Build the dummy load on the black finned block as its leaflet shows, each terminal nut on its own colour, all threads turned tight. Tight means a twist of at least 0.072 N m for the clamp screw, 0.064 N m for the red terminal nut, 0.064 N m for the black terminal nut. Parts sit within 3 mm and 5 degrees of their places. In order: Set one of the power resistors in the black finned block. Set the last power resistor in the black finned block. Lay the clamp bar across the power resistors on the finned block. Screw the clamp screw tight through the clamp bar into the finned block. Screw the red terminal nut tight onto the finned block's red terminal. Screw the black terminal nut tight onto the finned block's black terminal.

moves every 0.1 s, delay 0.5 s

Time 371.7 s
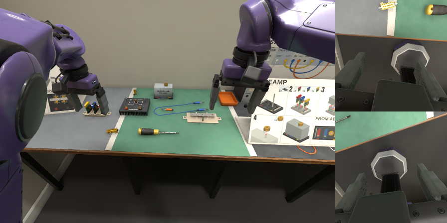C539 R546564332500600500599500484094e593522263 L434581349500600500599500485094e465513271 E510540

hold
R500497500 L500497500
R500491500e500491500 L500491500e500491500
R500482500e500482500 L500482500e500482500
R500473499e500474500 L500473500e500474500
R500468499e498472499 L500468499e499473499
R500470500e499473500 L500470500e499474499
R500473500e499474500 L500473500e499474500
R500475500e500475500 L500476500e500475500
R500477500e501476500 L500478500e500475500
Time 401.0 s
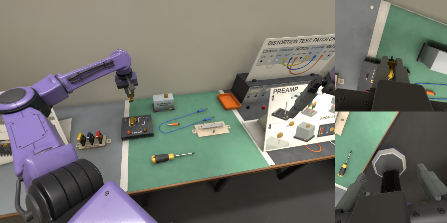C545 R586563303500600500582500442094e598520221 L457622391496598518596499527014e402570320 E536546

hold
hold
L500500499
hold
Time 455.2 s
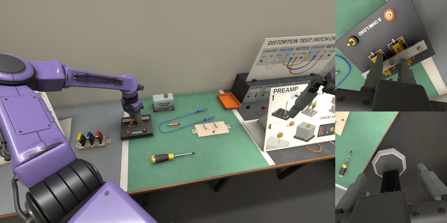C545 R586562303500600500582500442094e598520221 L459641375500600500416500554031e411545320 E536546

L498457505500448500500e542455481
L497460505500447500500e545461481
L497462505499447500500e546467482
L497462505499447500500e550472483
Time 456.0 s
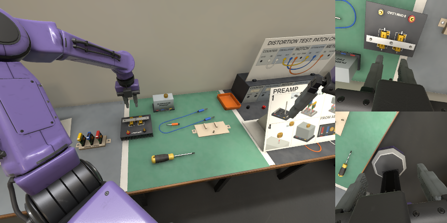C545 R586563303500600500582500442094e598520221 L458614377500600500410500457031e433518309 E536546

L497460507500448500500e538494490
L498460507500448500500
L498460506500448500500
L496460506500448500500
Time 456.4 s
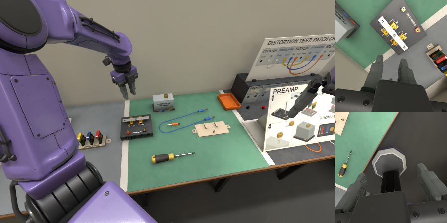C545 R586563303500600500582500442094e598520221 L457601379500600500448500414031e447511304 E536546

L496465505500453500500
L497472505500463500500
L499482503499476500500
L500491502500488500500
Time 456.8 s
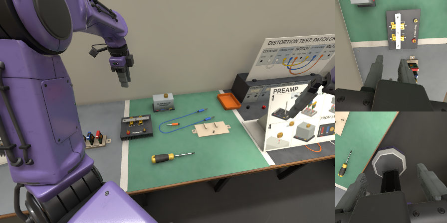C545 R586563303500600500582500442094e598520221 L456587381500600500511500401031e459509301 E536546

hold
L500500500500499500500
hold
hold
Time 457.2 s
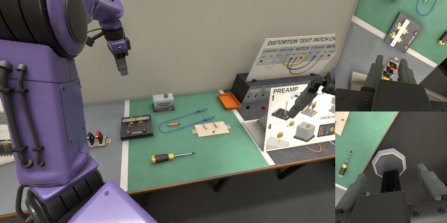C545 R586562303500600500582500442094e598520221 L455576383500600500557500418031e464510300 E536546

hold
B500500498
B500500492
B501500483
L500500499 B502500473
L502500499 B502500464
R502500499 B503500455
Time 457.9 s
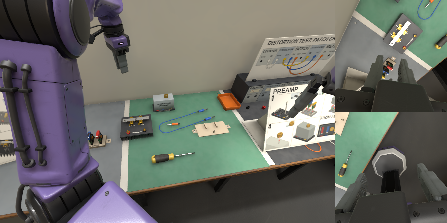C545 R586562303500600500582500442094e598520221 L455575383500600500560500420031e464510301 E536546

L502499500 B503500447
B504500440
R501500499 B504500433
L501500500 B504500428
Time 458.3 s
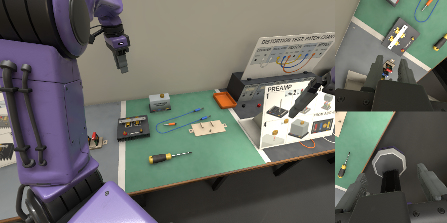C545 R586562303500600500582500442094e599520220 L455575383500600500560500420031e466510301 E536546

L502500500500501500500 B504500423
B505500419
R500500499 B505500415
B505500412
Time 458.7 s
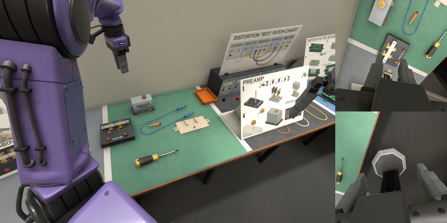C545 R586562303500600500582500442094e599520219 L455575383500600500560500420031e467510302 E536546

B505499411
B506499411
B505500413
B505500415
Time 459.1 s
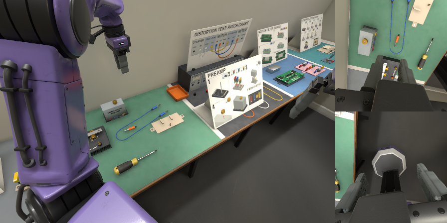C545 R586562303500600500582500442094e599520218 L455575383500600500559500419031e467510302 E536546

B505500417
B505500421
B504500426
B504500432
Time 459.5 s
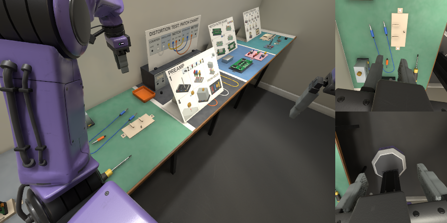C545 R586562303500600500582500442094e599520218 L455575383500600500559500419031e467510302 E536546

B504500438
B504500446
L499500500 B503500454
L498500500 B502500462
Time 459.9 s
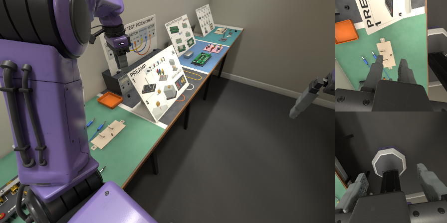C545 R586563303500600500582500442094e598520218 L455575383500600500559500419031e466510302 E536546

B501500471
R498499500 L498500499 B501500480
L498500499 B501500490
R498500502 L498500500500499500500 B503500499
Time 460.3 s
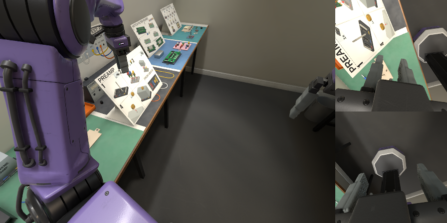C545 R586563303500600500582500442094e598520221 L455575383500600500559500419031e464510301 E536546

B510500509
B520500519
B530501529
L501502503 B539501537
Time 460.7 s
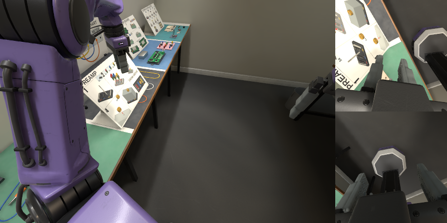C545 R586562303500600500582500442094e598520221 L455575383500600500559500419031e464510301 E536546

B548502544
B556502550
L499501501 B562503558
R499500502 B567504562
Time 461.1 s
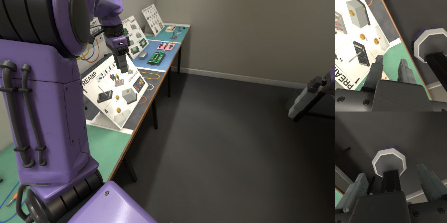C545 R586562304500600500582500442094e600520225 L455575384500600500560500420031e465510303 E536546

B571504567
B574504567
B574504568
L499500500 B573505569
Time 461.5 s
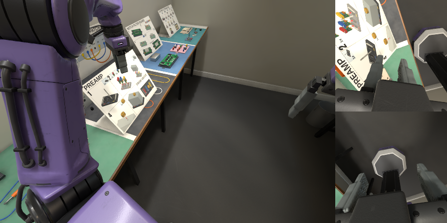C545 R586562304500600500582500442094e600520227 L454575383500600500560500420031e464510303 E536546

R499500500 B571505567
B568504562
B562503555
B556503551
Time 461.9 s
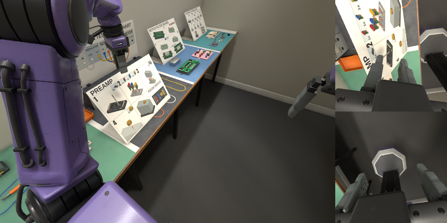C545 R586562304500600500582500442094e600520227 L454575383500600500560500420031e464510303 E536546

L500499498 B548503545
B540502537
L499499499 B530501527
R499498497 B521501518
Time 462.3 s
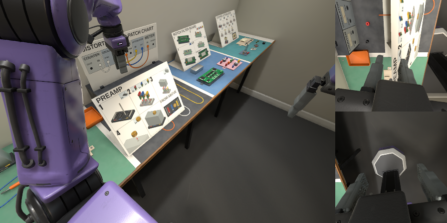C545 R586563304500600500582500442094e600520226 L454576383500600500560500420031e464510302 E536546

B511501509
R501499496 L501498497
R500499496
hold
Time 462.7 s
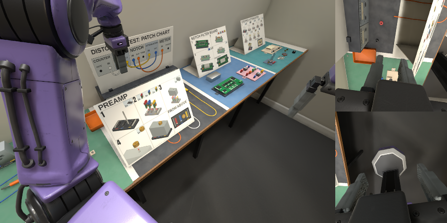C545 R586563304500600500582500442094e598520221 L454576383500600499560500420031e464510300 E536546

hold
hold
hold
hold
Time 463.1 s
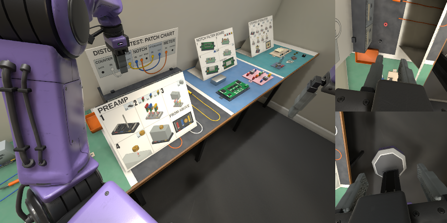C545 R586563303500600500582500442094e598520221 L455575383500600500560500420031e464510301 E536546

hold
hold
hold
hold
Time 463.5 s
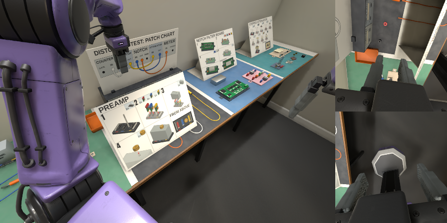C545 R586562303500600500582500442094e598520221 L455575383500600500560500420031e464510300 E536546

L499514509 B500500500
L498530517
L498551523500499500500
L498564525
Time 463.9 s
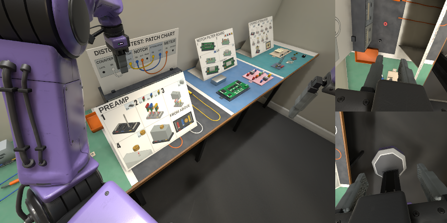C545 R586562303500600500582500442094e598520221 L455575383500600500560500420031e464510301 E536546

L499574519
L499577511e506523530
L500578504e507524527
L501577502e506526528
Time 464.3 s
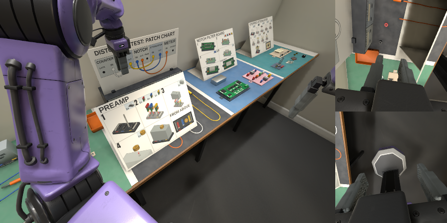C545 R586562303500600500582500442094e598520222 L454582387500600500560500420031e464513307 E536546

L501576502e504528528
L500574501e502530528
L500561501e501528523
L500545500e500522517
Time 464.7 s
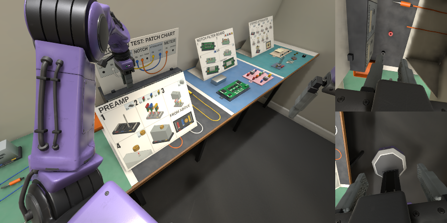C545 R586562303500600500582500442094e598520221 L454607393500600499561499420031e465521318 E536546

L500524500e500513509
Le500505504
hold
hold
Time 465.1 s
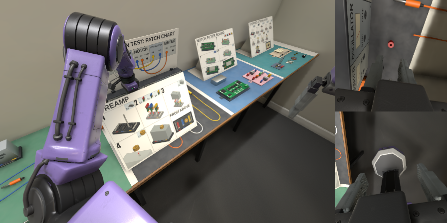C545 R586563303500600500582500442094e598520221 L454634393500600499561500420031e466532328 E536546

hold
L500510500
L500519500500500499500
L500525500
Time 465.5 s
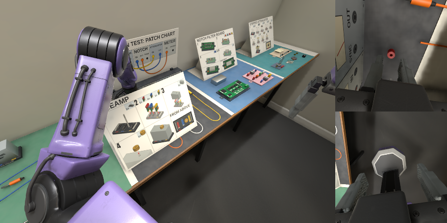C545 R586562303500600500582500442094e598520221 L454643394500600500561500420031e466535330 E536546

L500522501
L500518500
L500515500
L500509499
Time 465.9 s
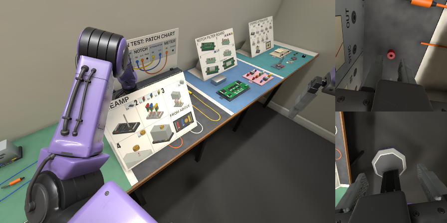C545 R586563303500600500582500442094e598520221 L454646394500600500561500420031e466536331 E536546

hold
L500501500
hold
hold
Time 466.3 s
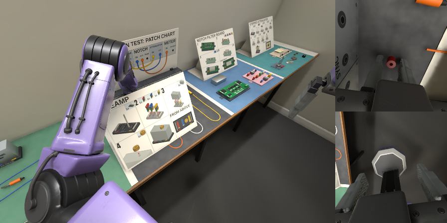C545 R586563303500600500582500442094e598520221 L454653394501600500561499420031e465541334 E536546

L500500500500500500469
hold
hold
hold
L500494499
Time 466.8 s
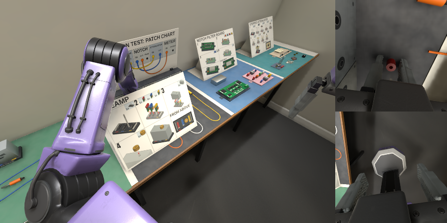C545 R586563303500600500582500442094e598520221 L454655394501600500561500420031e465541334 E536546

L500484499
L499473498
L497464496
L492456492e500472480
L487449486e499467474
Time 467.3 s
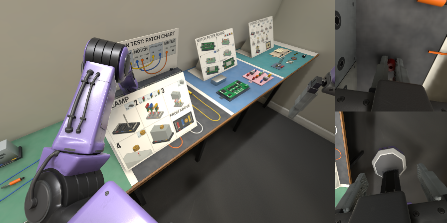C545 R586563303500600500582500442094e598520221 L454654394501600500561499420015e465541334 E536546

L482446481
L478448476
L477456476
L481467480
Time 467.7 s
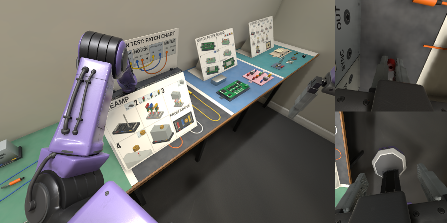C545 R586563303500600500582500442094e598520221 L453645393501600500561500420015e465533329 E536546

L487480487
L494491494
hold
hold
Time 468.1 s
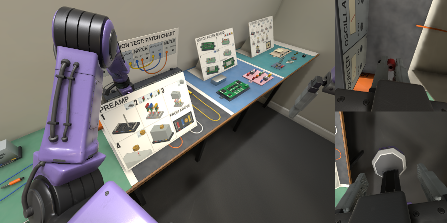C545 R586562303500600500582500442094e598520221 L446624385501600501561500420015e462521318 E536546

hold
hold
B500500502
B500500509
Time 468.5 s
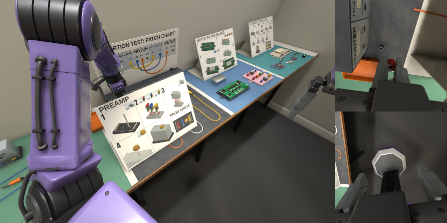C545 R586562303500600500582500442094e598520221 L443619382501600500561500420015e461517314 E536546

B500500519
L499500500 B500500530
R498500501 L498500500 B500500540
B500500550
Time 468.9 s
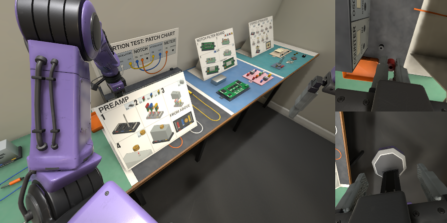C545 R586562303500600500582500442094e598520221 L443619382501600500561500420015e461517314 E536546

L498500499 B500500558
L499500499500499500500 B500500565
R499499500 B500500572
L499500500 B500500578
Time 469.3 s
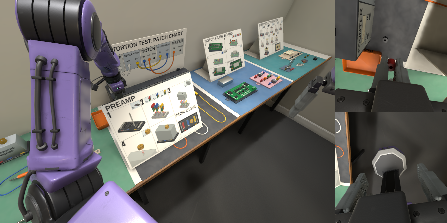C545 R586562303500600500582500442094e598520221 L443619382500600500561500420015e461517314 E536546

B500500582
R499500500 B500500584
B500500586
R500500500 B499500587
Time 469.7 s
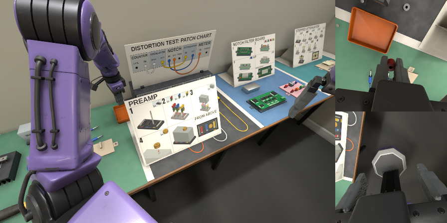C545 R586562304500600500582500442094e598520221 L442619381500600500561500421015e461517314 E536546

B499500586
L499499499 B500500584
B500500581
B500500576
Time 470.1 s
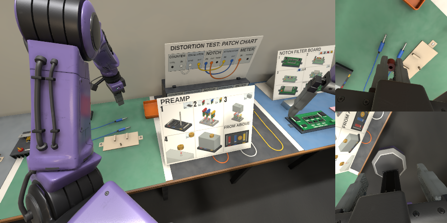C545 R586562304500600500582500442094e598520221 L442619381500600500561499421015e461517314 E536546

L501500500 B500500569
B500500562
B500500555
R501500499 L501499500 B500500546
